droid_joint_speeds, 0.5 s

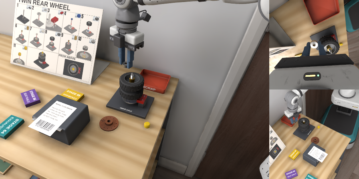R joints 24 41 64 0 74 -83, 664 -267 138, 0 0 -100, -85 52 -1, 26. Torso joints 317. Camera 553 304 492, 10 -77 -63, -99 -17 4

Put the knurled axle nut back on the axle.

[-0.14, -0.30, 0.42, 0.00, -0.12, -0.41, 1.00, 0.000]
